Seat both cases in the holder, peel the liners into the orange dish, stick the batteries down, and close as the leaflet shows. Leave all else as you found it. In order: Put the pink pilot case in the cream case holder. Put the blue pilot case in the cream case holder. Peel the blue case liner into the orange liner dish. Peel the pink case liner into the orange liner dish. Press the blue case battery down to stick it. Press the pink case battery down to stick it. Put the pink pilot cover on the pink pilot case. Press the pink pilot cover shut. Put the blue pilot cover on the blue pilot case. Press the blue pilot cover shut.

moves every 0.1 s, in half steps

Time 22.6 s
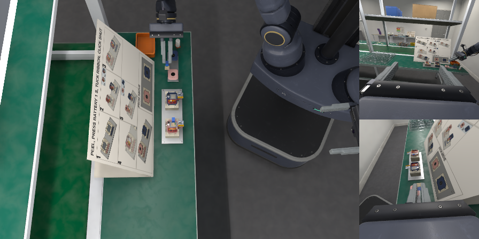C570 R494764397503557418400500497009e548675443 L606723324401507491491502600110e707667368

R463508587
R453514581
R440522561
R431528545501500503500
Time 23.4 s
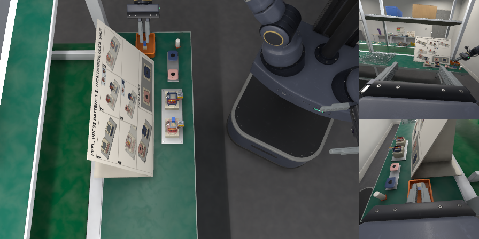C570 R474771419503558418400500496009e533690452 L605723324401507491491502600110e707667368

hold
hold
hold
hold
R503514499500500500510
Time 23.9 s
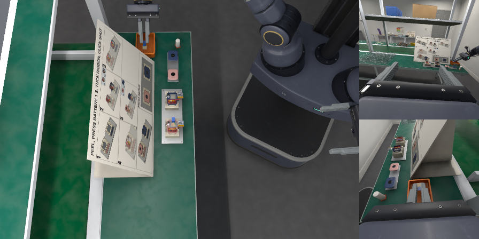C570 R474771419503558418400500496009e533690452 L605723324401507491491502600110e707667368

R503530497500500500509
R503522497
hold
hold
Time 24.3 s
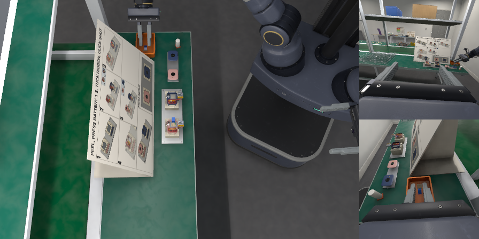C570 R474776418503558418400500496018e531692452 L605723324401507491491502600110e707667368

R502494501
R502478501
R507460498
R533456488
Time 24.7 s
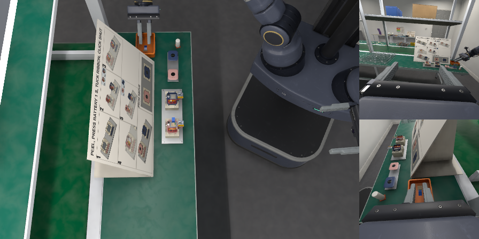C570 R474773419503558418400500496018e533690451 L605723324401507491491502600110e707667368

R561460475
R573470456
R568482438
R553488420
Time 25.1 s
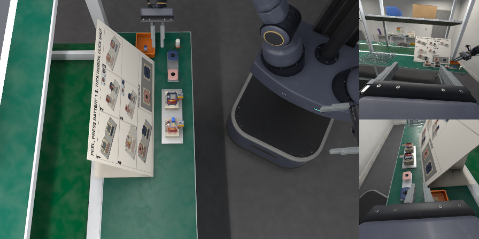C570 R489765409502558418400499497018e544679446 L606723324401507491491502600110e707667368

R539492412
R531494405
R527496404
R524496405
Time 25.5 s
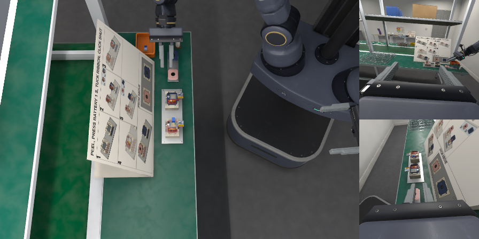C570 R496764388503558419400500496018e549674441 L606723324401507491491502600110e707667368

R523496404e502496494
R520500406
R518502405
R514504404
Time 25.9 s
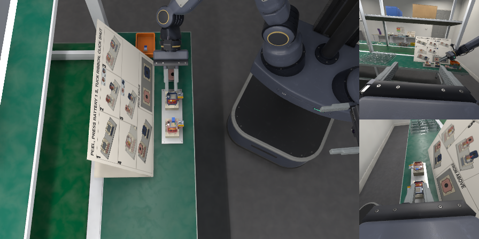C570 R500764367503558419400500496018e547674439 L606723324401507491491502600110e707667368

R510508404
R507512420
R506516437
R505518459
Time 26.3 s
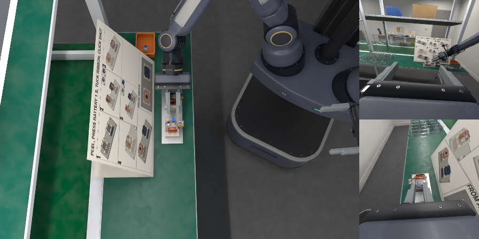C570 R502768349503558419400500496018e540679436 L606723324401507491491502600110e707667368

R502518480
R500510494
hold
R502498501
hold
R502498501500500500490
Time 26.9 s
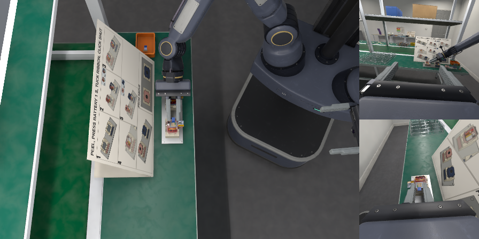C570 R502770346503558419400500497018e537681435 L606723324401507491491502600110e707667368

hold
hold
hold
hold
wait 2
